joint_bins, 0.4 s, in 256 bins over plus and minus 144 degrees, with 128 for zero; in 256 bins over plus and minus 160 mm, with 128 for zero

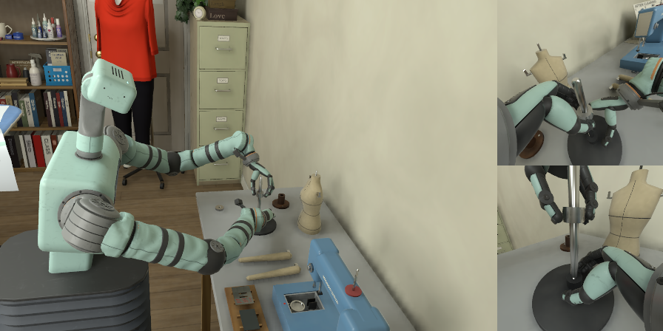R joints 71 10 -64 58 59 -26 68, 586 186 28, -11 71 -70, 96 26 11, 48, tips 14 8 104, 18 69 105, 3 69 105. L joints 49 42 -10 86 103 -92 40, 586 192 132, -21 -49 -85, -92 39 1, 28, tips 13 -19 105, 17 -59 106, 4 -60 105. Torso joints 205. Base. Camera 231 -1056 860, 21 88 -43, 98 -21 6

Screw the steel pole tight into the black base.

128 128 128 128 128 128 128 104 128 129 128 128 128 128 128 128 128 123 126 124 148 93 121 182 88 128 128 128 128 128 128 128 128 128 128 128 128 128
